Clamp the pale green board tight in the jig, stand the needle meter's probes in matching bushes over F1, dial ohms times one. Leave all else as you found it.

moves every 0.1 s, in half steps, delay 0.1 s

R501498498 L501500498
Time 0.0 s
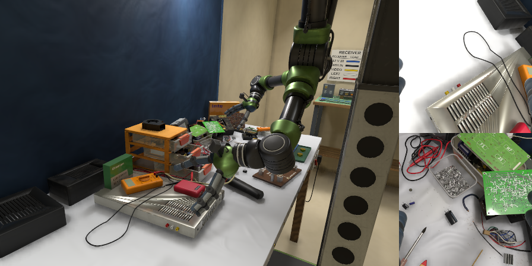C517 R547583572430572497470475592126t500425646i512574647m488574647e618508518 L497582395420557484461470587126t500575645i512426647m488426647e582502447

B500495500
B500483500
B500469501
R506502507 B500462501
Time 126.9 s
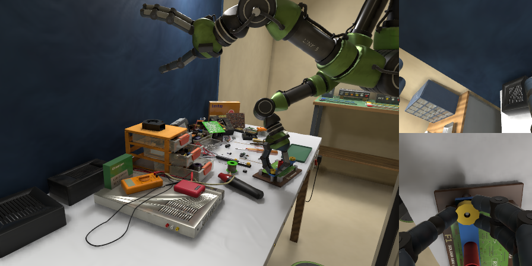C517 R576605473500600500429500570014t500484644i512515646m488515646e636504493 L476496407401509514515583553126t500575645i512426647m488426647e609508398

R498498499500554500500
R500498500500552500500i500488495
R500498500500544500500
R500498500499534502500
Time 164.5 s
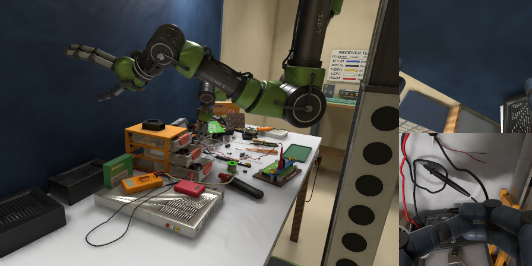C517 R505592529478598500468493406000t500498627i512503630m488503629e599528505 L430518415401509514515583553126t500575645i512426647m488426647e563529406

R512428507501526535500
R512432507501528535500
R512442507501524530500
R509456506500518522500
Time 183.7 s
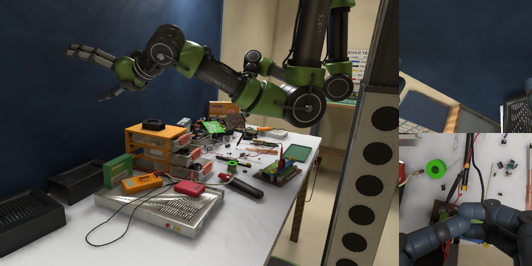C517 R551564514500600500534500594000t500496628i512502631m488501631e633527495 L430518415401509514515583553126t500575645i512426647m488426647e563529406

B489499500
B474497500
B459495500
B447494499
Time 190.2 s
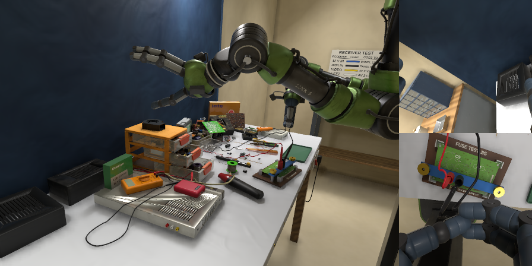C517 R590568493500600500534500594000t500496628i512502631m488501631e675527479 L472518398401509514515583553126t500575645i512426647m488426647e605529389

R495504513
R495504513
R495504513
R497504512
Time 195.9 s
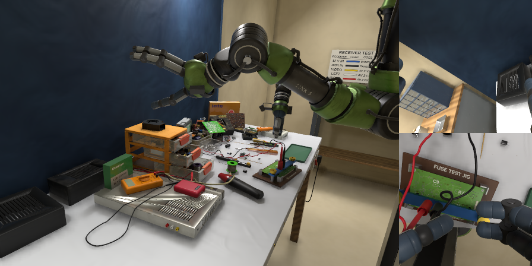C517 R585582506500600500534500594022t500480629i512519631m488518630e666529481 L472518398401509514515583553126t500575645i512426647m488426647e605529389

hold
hold
R503474499503500508500
R502450501505498519500
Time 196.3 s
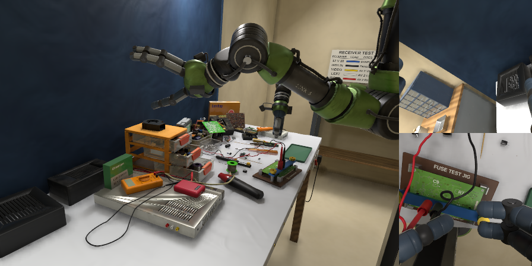C517 R585582506499600500534500594022t500480630i512519631m488519630e667529481 L472518398401509514515583553126t500575645i512426647m488426647e605529389

R495434513513492538500t500503498i500498499m500498499
R488436530518486552500t500502500i500497500m500498500
R475452550525478562500t500504498i500497499m500497499
R465468566529472566500t500507497i500495498m500495498
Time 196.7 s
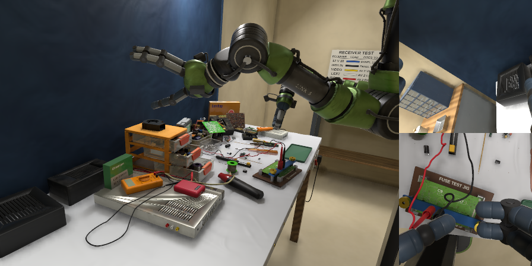C517 R583573509480598506530501595018t500482629i512517630m488517630e671528478 L473518398401509514515583553126t500575645i512426647m488426647e605529389

R455484579536466566500t500501500i500499500m500499500
R449494587540464566500t500498502i500501501
R448500591544464563500
R447502593546466562500i500501501m500501501
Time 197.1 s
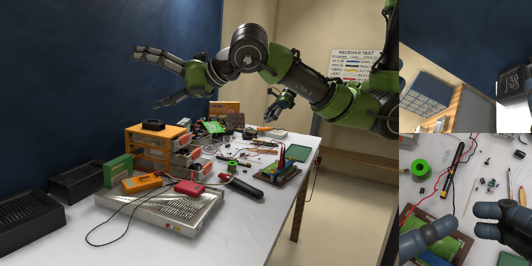C517 R574570523442580516511489599016t500483629i512516630m488516630e672527473 L472518398401509514515583553126t500575645i512426647m488426647e605529389

R445504594551468560500
R445506594555472557500
R445518594555474550500
R445530592551476544500
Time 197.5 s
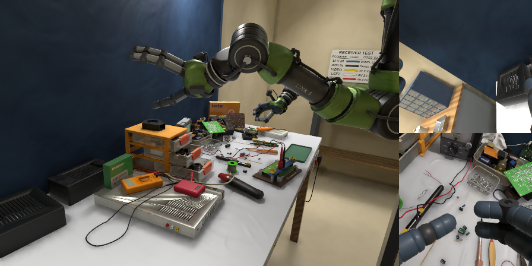C517 R564571538417552522503464593017t500482630i512516631m488516630e666528476 L472518398401509514515583553126t500575645i512426647m488426647e605529389

R456536577543480533500
R466534557531486524500
R482524534
hold
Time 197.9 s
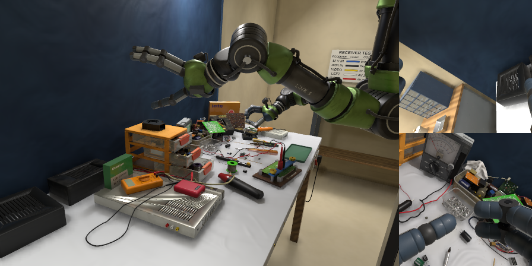C517 R557575548409534522501448585017t500482630i512516631m488516630e660529483 L472518398401509514515583553126t500575645i512426647m488426647e605529389

R498504504504500502500
hold
hold
hold
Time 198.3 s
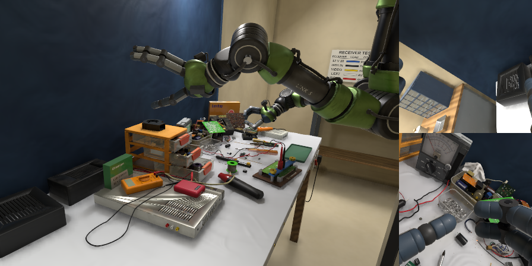C517 R557576549408532523502446584017t500482630i512516631m488516630e659529484 L473518398401509514515583553126t500575645i512426647m488426647e605529389

R502498501 B503502500
B510508500
B521516500
B532525500
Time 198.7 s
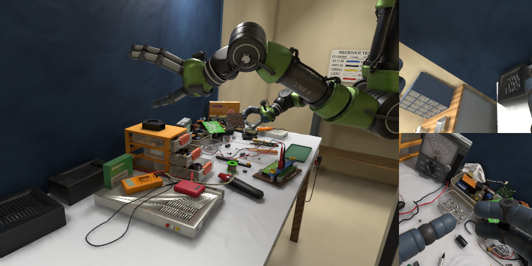C517 R553576549408532523502446584017t500482630i512516631m488516630e654529484 L469517398401508514514584553126t500575645i512426647m488426647e600529388

B541532500
B547537500
B551539500
B552540500
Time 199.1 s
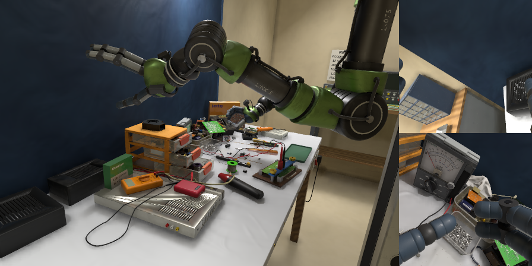C517 R529576545408533523502446584017t500482630i512516631m488516630e631529480 L444518394401509514515583553126t500575645i512426647m488426647e577529385

B550538500
B544535500
B537529501
B527521500
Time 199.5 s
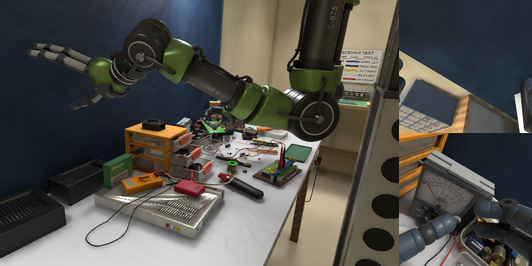C517 R505576541408533523501446584017t500482630i512516631m488516630e608529476 L421518390401509514515583553126t500575645i512426647m488426647e554529381

B517512500
hold
hold
hold
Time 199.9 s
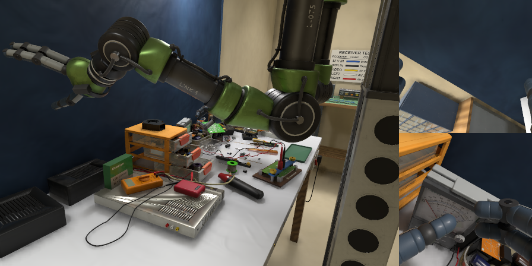C517 R500576540408533523502446584017t500482630i512516631m488516630e603529475 L416518389401509514515583553126t500575645i512426647m488426647e549529380

hold
hold
hold
hold
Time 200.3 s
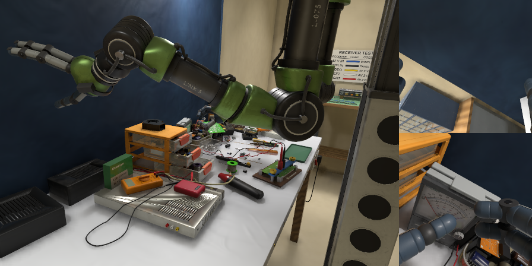C517 R501576541408533523502446584017t500482630i512516631m488516630e603529476 L417518389401509514515583553126t500575645i512426647m488426647e549529380

hold
hold
hold
hold
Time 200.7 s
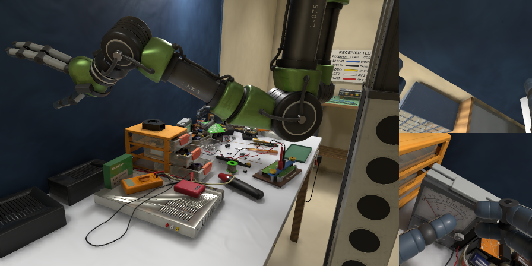C517 R501576541408533523502446584017t500482630i512516631m488516630e603529476 L417518389401509514515583553126t500575645i512426647m488426647e549529380

hold
hold
R501506498e500508500 L503506499e500508500
R503522499e500524500 L503522499e500524500
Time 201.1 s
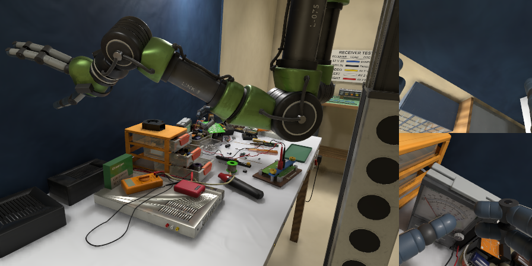C517 R500576541408533523502446584017t500482630i512516631m488516630e603529476 L416518389401509514515583553126t500575645i512426647m488426647e549529380

R503538499e500540500 L504538500e500540500
R503548499e500550500 L503548499e498550499
R502544501e500548500 L503544499e498548499
R502530501 L501530498
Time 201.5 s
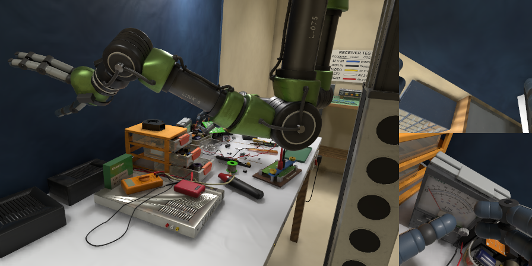C517 R501582541408533523502446584017t500482630i512516631m488516630e603534476 L417524389401509514515583553126t500575645i512426647m488426647e549534380

hold
hold
L503500499
hold
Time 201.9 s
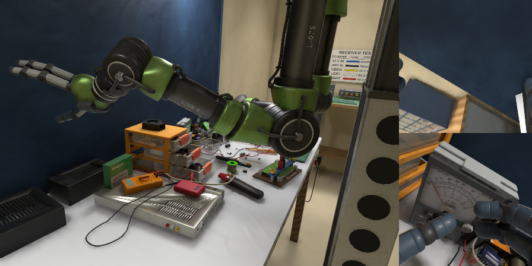C517 R501585541408533523502446584017t500482630i512516631m488516630e603538476 L416526389401509514515583553126t500575645i512426647m488426647e549538380

hold
R481500503
R465500507
R451502510
R450502512
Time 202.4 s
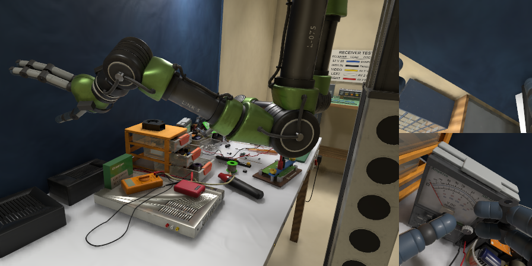C517 R499585541408533523502446584017t500482630i512516631m488516630e602538477 L417526389401509514515583553126t500575645i512426647m488426647e549538380

R459502509
R468500509
R476500505
R478500506
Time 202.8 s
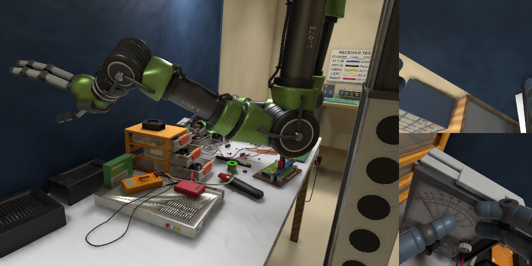C517 R491586543408533523502446584017t500482630i512516631m488516630e597537482 L416527389401509514515583553126t500575645i512426647m488426647e549538380

R479502504
R478502506
R478500506
R481500505
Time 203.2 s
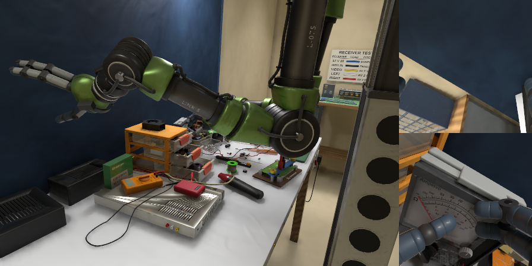C517 R487586544408532523502446584017t500482630i512516631m488516630e595537485 L417527389401509514515583553126t500575645i512426647m488426647e549538380

R486502503
R494504500
R520512489
R546520478
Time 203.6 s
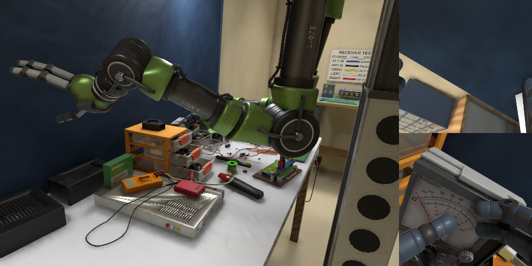C517 R485586545408533523502446584017t500482630i512516631m488516630e594537486 L416527389401509514515583553126t500575645i512426647m488426647e549538380

R566534471
R567544469
R557560471
R543572474
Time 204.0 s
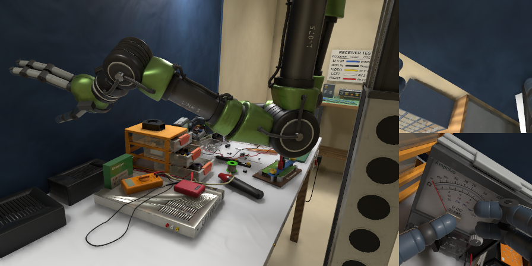C517 R494592540408533523502446584017t500482630i512516631m488516630e599538480 L417526389401509514515583553126t500575645i512426647m488426647e549538380

R530572480
R522562483
R515540489
hold
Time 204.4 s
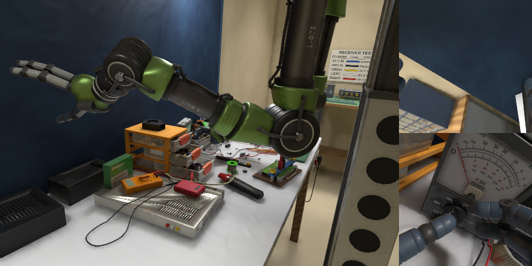C517 R498602538408532523502446584017t500482630i512516631m488516630e600538479 L416527389401509514515583553126t500575645i512426647m488426647e549538380

hold
hold
hold
hold
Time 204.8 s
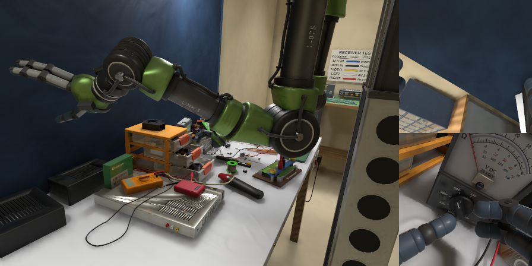C517 R499604537408532523502446584017t500482630i512516631m488516630e600538480 L417526389401509514515583553126t500575645i512426647m488426647e549538380

hold
hold
R501498498
hold
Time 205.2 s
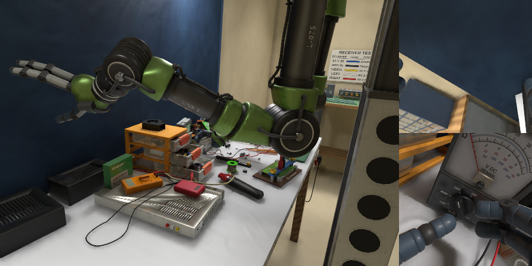C517 R499604537408533523502446584017t500482630i512516631m488516630e600538480 L417527389401509514515583553126t500575645i512426647m488426647e549538380

hold
R495478507
R490458513
R483440521
R478438523
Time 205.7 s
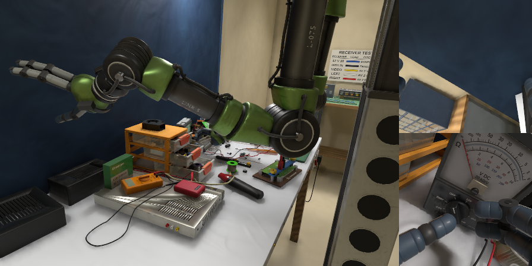C517 R498600538408533523502446584017t500482630i512516631m488516630e600538479 L416527389401509514515583553126t500575645i512426647m488426647e549538380

R471448525
R464464524
R464478520
R468488515
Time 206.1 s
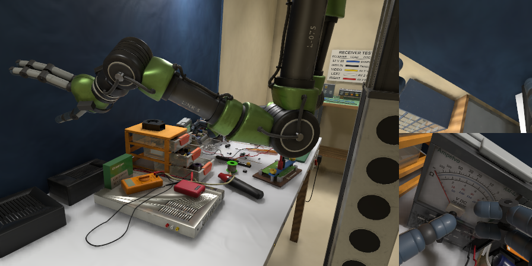C517 R492593542408533523502446584017t500482630i512516631m488516630e597537482 L417527389401509514515583553126t500575645i512426647m488426647e549538380

R472496510
R475498507
R475500507
R478500506
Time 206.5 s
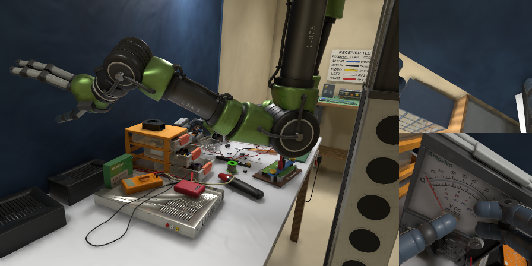C517 R488593544408533523502446584017t500482630i512516631m488516630e594537485 L417526389401509514515583553126t500575645i512426647m488426647e549538380

R475500507
R476500505
R476500505
R478500506
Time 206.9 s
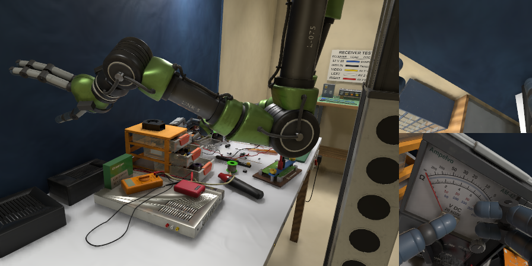C517 R484593545408533523502446584017t500482630i512516631m488516630e592537488 L416527389401509514515583553126t500575645i512426647m488426647e549538380

hold
hold
R497498501
hold
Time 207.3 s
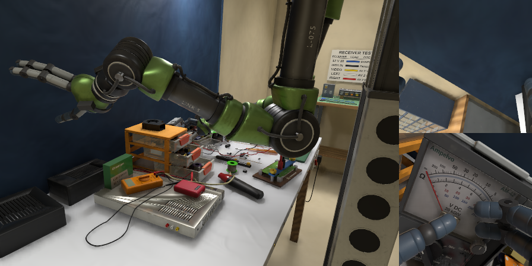C517 R482593545408533523502446584017t500482630i512516631m488516630e590536489 L417526389401509514515583553126t500575645i512426647m488426647e549538380

hold
hold
hold
R517500494
R533502488
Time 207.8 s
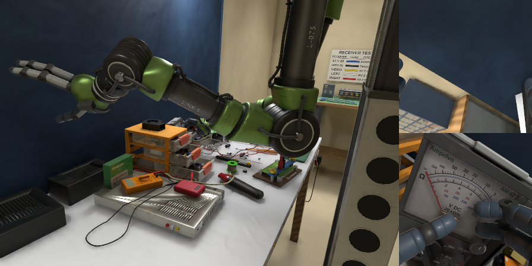C517 R482593545408533523502446584017t500482630i512516631m488516630e590536489 L416527389401509514515583553126t500575645i512426647m488426647e549538380

R546506482
R552508478
R550514477
R547526476
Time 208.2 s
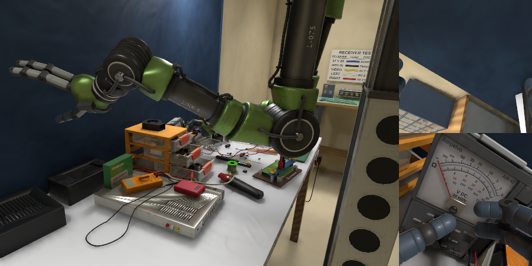C517 R488594543408533523502446584017t500482630i512516631m488516630e594537485 L417526389401509514515583553126t500575645i512426647m488426647e549538380

R539538477
R532550479
R525550480
R520544482
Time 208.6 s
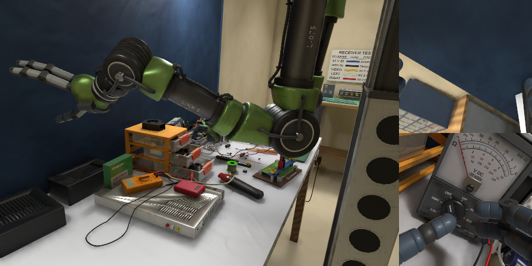C517 R494600539408532523502446584017t500482630i512516631m488516630e598538482 L417527389401509514515583553126t500575645i512426647m488426647e549538380

R513530488
hold
hold
hold
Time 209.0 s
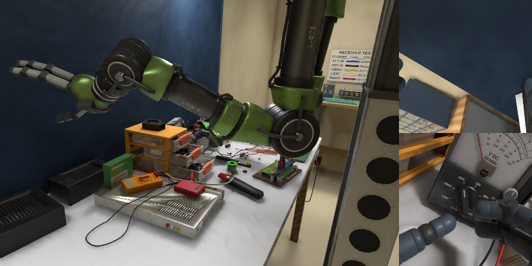C517 R496605538408532523502446584017t500482630i512516631m488516630e598538482 L417526389401509514515583553126t500575645i512426647m488426647e549538380

hold
R483504504
R466508510500498500500
R454512514
R454512512
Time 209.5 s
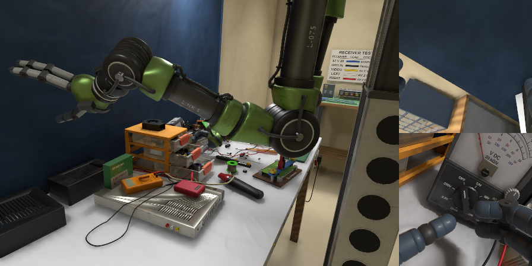C517 R494605538408532523502446584017t500482630i512516631m488516630e596537483 L417526389401509514515583553126t500575645i512426647m488426647e549538380

R461512510
R469508507
hold
hold
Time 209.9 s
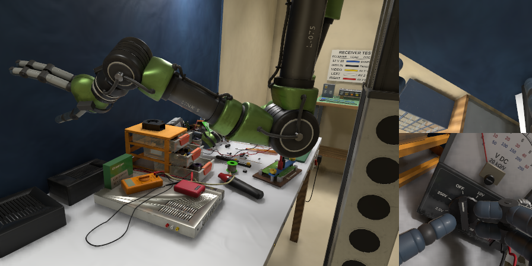C517 R487608540408533522501446584017t500482630i512516631m488516630e590536489 L416527389401509514515583553126t500575645i512426647m488426647e549538380

hold
R500500500t500505500i500496500m500496500
Ri500495500m500495500
Rt500505500i500495500
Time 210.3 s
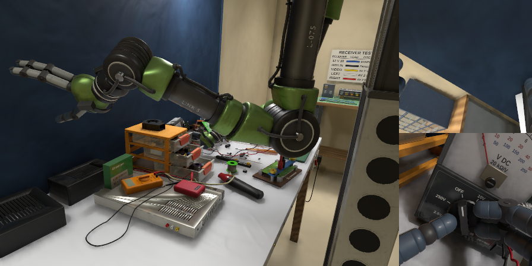C517 R486608540408533522501446584011t500485630i512514631m488514631e589536490 L417526389401509514515583553126t500575645i512426647m488426647e549538380

Rt500505500i500495500m500495500
Rt500501500i500495500m500495500
Ri500495500m500495500
Rt500502498i500499499m500499499
Rt500506496i500498498m500498498
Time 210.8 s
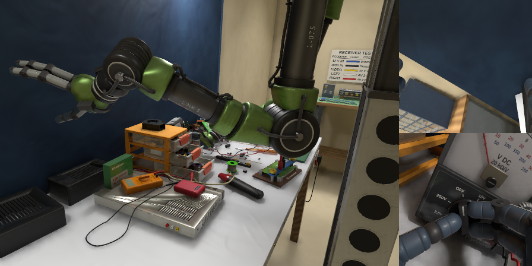C517 R486608540408533522501446584005t500488629i512510631m488509631e589536490 L417526389401509514515583553126t500575645i512426647m488426647e549538380

Rt500510494i500496496m500496496
Ri500495497
Rm500495497
Rt500507496
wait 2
R503498499486504503500
R503498499469510507500
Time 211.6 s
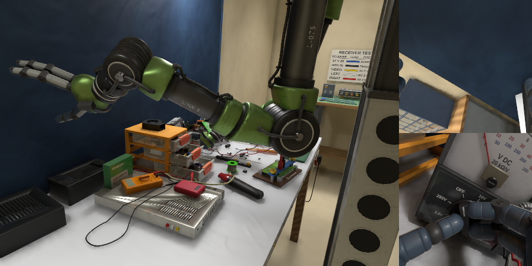C517 R486608540408533522501447585003t500489629i512509630m488510630e589536490 L417526389401509514515583553126t500575645i512426647m488426647e549538380

R503498499450516512500
R503498499436522515500
R503498499426526517500
R503498499420528517500
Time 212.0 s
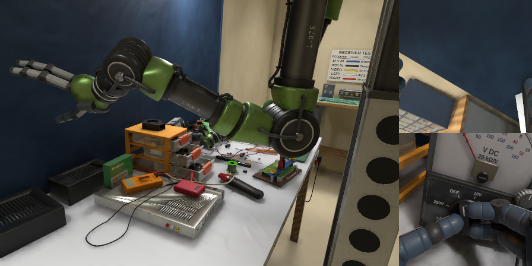C517 R486608540408533521513475596003t500489629i512509630m488510630e587535493 L416527389401509514515583553126t500575645i512426647m488426647e549538380

R503498499418530516500
R502498501417532514500
R500498500418532510500
R500498500417532507500
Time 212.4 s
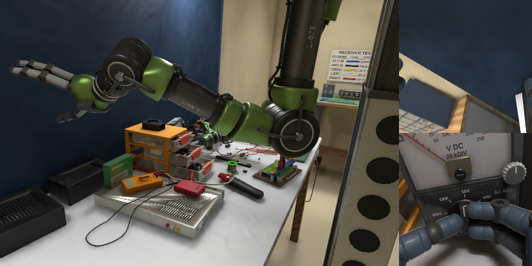C517 R486608540409536521530520593003t500489629i512509630m488510630e585534496 L416527389401509514515583553126t500575645i512426647m488426647e549538380

R501498498417534507500
R501498498419536508500
R503500499419538508500
R503498499420538506500
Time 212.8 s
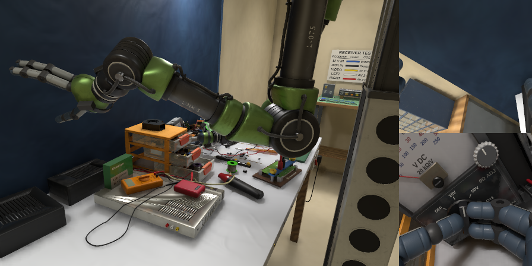C517 R486608540411542521543555572003t500490628i512510630m488510630e585534496 L417527389401509514515583553126t500575645i512426647m488426647e549538380

R503498499420540506500
R501500498422540507500t500506497i500494496
R501500498422542507500
R501500498424544506500
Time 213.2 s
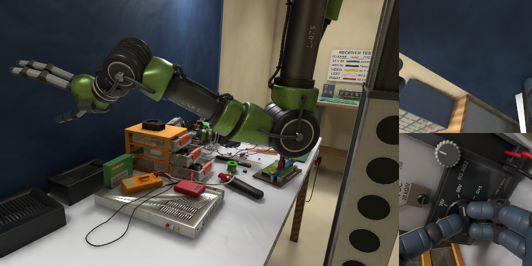C517 R486608540414548520552579532003t500490628i512510631m488510630e587535492 L417527389401509514515583553126t500575645i512426647m488426647e549538380

R503500499426544507500
R502500496432542509500
R502500496444534510500
R502500496458526507500
